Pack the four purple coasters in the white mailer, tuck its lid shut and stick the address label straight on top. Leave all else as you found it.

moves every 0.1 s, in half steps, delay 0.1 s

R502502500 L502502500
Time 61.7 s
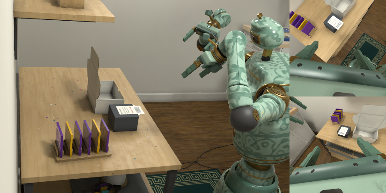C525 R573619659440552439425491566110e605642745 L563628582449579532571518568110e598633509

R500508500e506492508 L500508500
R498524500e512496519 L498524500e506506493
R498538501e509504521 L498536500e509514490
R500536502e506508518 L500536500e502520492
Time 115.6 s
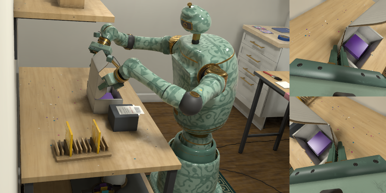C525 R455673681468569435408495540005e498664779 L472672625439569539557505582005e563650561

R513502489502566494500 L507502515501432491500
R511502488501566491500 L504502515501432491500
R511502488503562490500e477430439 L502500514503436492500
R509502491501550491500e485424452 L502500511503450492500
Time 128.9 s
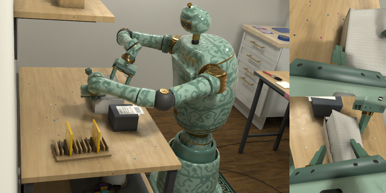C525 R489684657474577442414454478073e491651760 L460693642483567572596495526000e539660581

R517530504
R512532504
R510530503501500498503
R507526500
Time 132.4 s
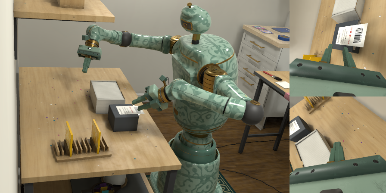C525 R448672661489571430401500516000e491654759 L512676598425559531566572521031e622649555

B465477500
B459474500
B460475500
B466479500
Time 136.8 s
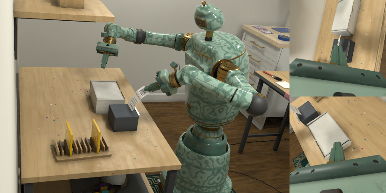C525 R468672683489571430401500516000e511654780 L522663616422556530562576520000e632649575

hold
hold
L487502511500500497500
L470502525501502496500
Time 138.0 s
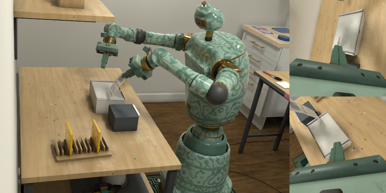C525 R468672683489571430401500516000e511654780 L493661640433566534574564520000e589644581

L435502557503502492500
L447504550502500494500
L467514540501500496500
L489526529
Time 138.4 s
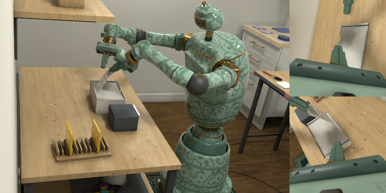C525 R468672683489571430401500516000e511654780 L478662655439570536579558520000e569642594

L509536519501500498500
R502502497 L522542511
R499506487 L525544506
R497514470 L525542506
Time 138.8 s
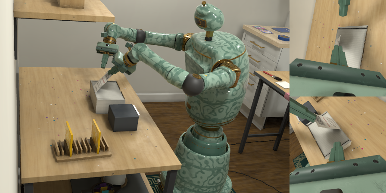C525 R468672683489571430401500516000e511654779 L480670659439571537579557521000e570646592

R494522447 L524540505
R492528425 L521536505
R490532417 L517532504
R491532420 L512530504
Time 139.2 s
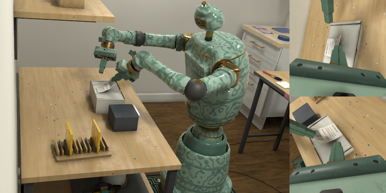C525 R466676672489571430401500515000e510655769 L484677660439570537579557521000e572649591

R493524438499502502500 L510522503
R495516459 L508512503
R498508482 L506506502
hold
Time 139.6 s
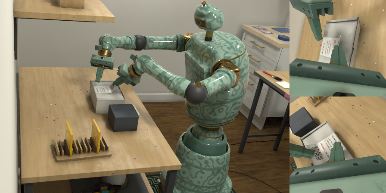C525 R464681658489571430401500516000e512656755 L486682660439570537579558521000e573652590

hold
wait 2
R502500501
R502498501
hold
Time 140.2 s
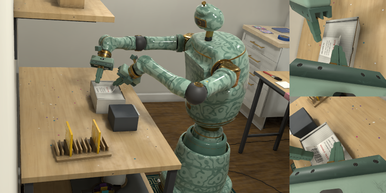C525 R464682657489571430401500516000e512656754 L486682660439570537579558521000e573652590

hold
hold
R503504495
R504510488
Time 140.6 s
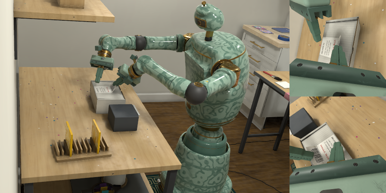C525 R464681657488571430401500516000e512656754 L486682660439570537579558521000e573652590

R505518479
R506524475500502500500
R504524481
R504520488
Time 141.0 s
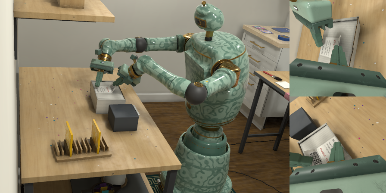C525 R465686652488571430401500517000e513658749 L486682660439570537579558521000e573652590

R501514496
R501510498
hold
hold
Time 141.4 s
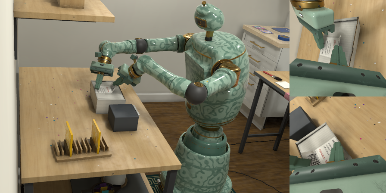C525 R465687652488571430401500517000e513659749 L486682660439570537579558521000e573652590

L502502501500500500510
R502508501501500498500 L502502501500500500507
L502500501
hold
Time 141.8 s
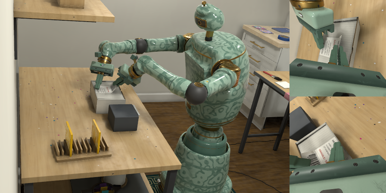C525 R465687652488571430401500517000e513659749 L486682660439570537579558521004e573652590

L503500500500500500510
L506498502
L519494504
L539492511
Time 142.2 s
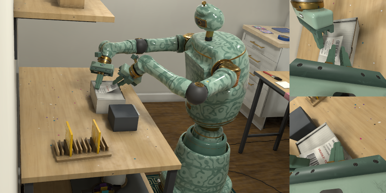C525 R465687652488570430401500517000e513659749 L488681661439570537579558521014e574651589

L551502504505502493494
L550520489516506484500
L542536479523510477493
L533542474525510476500
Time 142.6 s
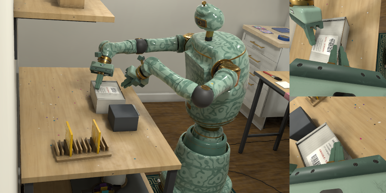C525 R465687652488571430401500517000e513659749 L499684659448572546585547523000e581654584

L518542478518508481500
L501536488
R504508501 L492530497
R510508503 L493522500
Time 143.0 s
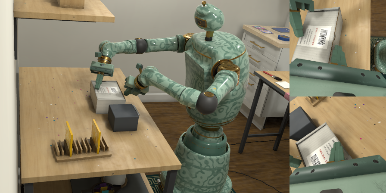C525 R465687652488570430401500517000e513659749 L500692656456572554590538523000e584659583

R521508505 L497512498
R533510509
R539510511
R541510512
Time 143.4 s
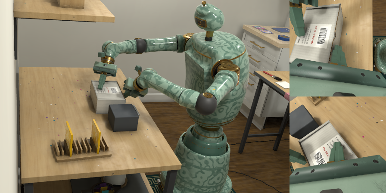C525 R469688653487570430402499517000e512660753 L500693656456572554590538523000e584659584

R543510511
R545510510
R543510511
R542510510
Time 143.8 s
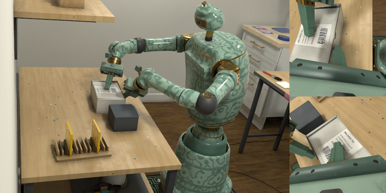C525 R479688655487570430402499517000e511662761 L500693656456572554590538523000e584659583

R542510510
R542510510
R535510510
R527510507
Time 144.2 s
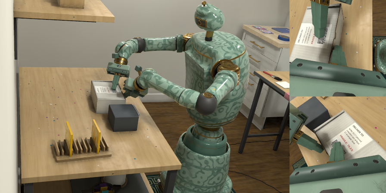C525 R486688657487570430402499517000e511663765 L500693655456572554590538523000e584659583

R518510506
hold
hold
R504494501 L512496497
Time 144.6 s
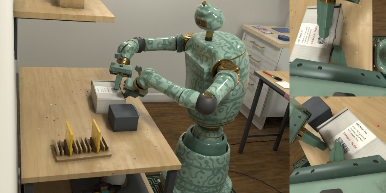C525 R488688658487570430401500517000e511663766 L500693655456572554590538523000e584659583

R503478502501498498510 L526486491500500500512
R500454514500500500509 L533468472
R497442532500500500517 L535452451502500501520
R492446553 L528444437
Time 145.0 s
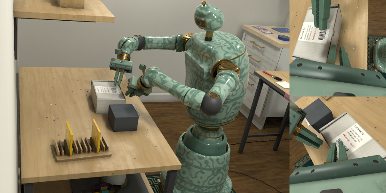C525 R488681660488571430401500517008e511660767 L505688651456572554590538523026e589657581

R490454569500500500529 L518444430500502503517
R487458577 L515442427500502503500
R486458578501500498518 L515442427500500503517
R487458577 L517442428502500504500
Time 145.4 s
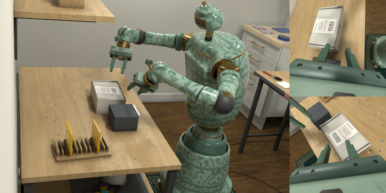C525 R485669677488570430401500517063e511653782 L510673633454570555589540523063e602652576

R489462571500500500507 L516446433503502502507
R492472553 L510458448
R493482534 L506474467
R497492518 L504490483
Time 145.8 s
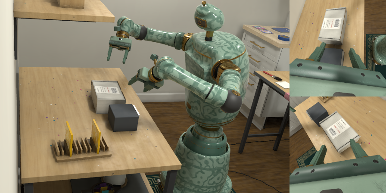C525 R483662689488570430401500517070e513650791 L512663621454569556588541523070e606649575

hold
hold
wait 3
R501504498
hold
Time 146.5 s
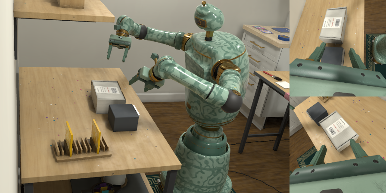C525 R483662690488570430401501517070e514650791 L512663620454569556589540523070e606649575

hold
hold
R493508490502500501491
R481518474502500501469
R467530454 L500504500
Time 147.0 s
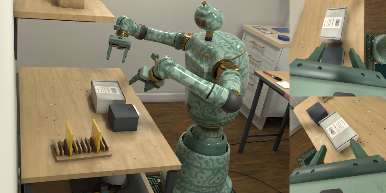C525 R481663688488571430401500517056e513650788 L513663620454569556589540523070e606649575

R457542437500500500476
R451546431
R450546430500500500483
R456546431 L502500501
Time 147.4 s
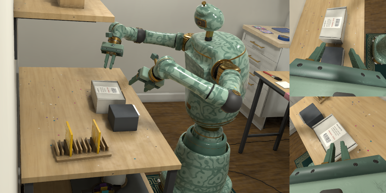C525 R471672674489571431401500516002e510653772 L512663620454569556589540523070e606649575

R464546437
R478546452
R491546464
R497542476
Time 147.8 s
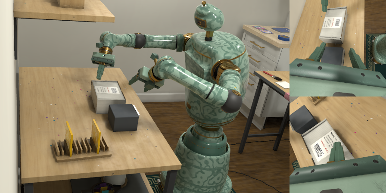C525 R465682662489571431401501516000e511657758 L512663620454569556589540523070e606649575

R500532486
R501520496
R502512501
R502508501
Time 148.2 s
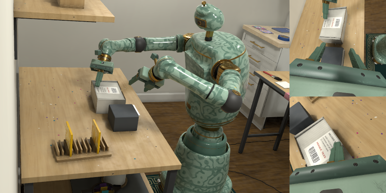C525 R464687659488571431401500517000e512659757 L512663620454569556589540523070e606649575

R502508501500500500500
hold
hold
R502490501
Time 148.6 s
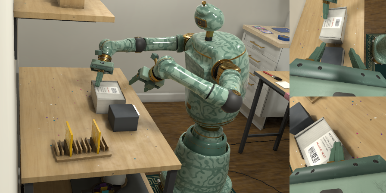C525 R464687659488571430401499517000e512660757 L512663620454569556589540523070e606649575

R502470504501500498515
R505446523
R511438550500500500526
R515440572
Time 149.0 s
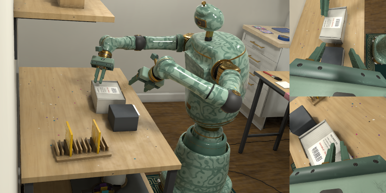C525 R465681661488571430401500517015e511656759 L512663620454569556589540523070e606649575

R516448585500500500522
R518450589
R518452584501500498509e506484573
R514462566 Le503492500
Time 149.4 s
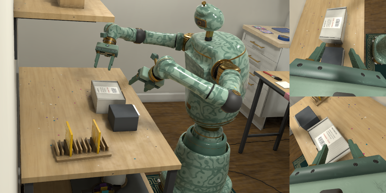C525 R468667681487571430402499517069e511651780 L512663620454569556589540523070e606649575

R509478543
R507490522
hold
hold
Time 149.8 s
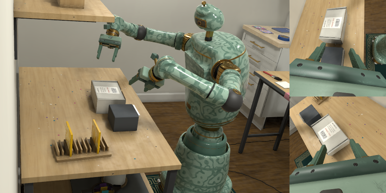C525 R470662689488571430402500517069e512650785 L512663620454569556589540523070e606648575

R500500500
hold
hold
hold
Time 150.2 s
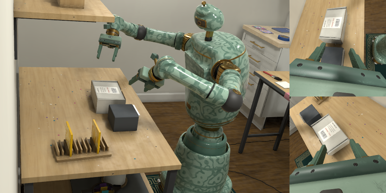C525 R470662689488571431401500517069e512649785 L512663620454569556589540523070e606648575

hold
hold
hold
hold
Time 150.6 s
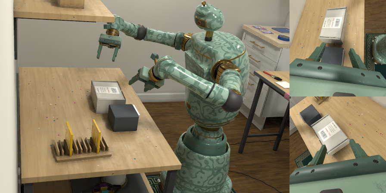C525 R470662689488571431401500517069e512649785 L512663620454569556589540523070e606648575

hold
hold
hold
hold
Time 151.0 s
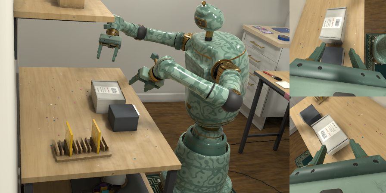C525 R470662689488571431401500517069e512649785 L512663620454569556589540523070e606648575

done
